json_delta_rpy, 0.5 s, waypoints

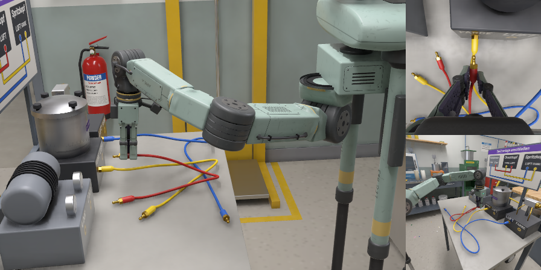R 743 -50 949, 9 0 -100, 6 -100 0, 15. Base. Camera 589 1200 1503, -4 -92 -38, -100 5 -3

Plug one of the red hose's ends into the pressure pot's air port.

{"arm": {"position": {"x": 8.6, "y": -49.9, "z": -12.0}, "rotation": {"roll": -0.2, "pitch": 0.5, "yaw": -0.5}, "grip": 0.00}}
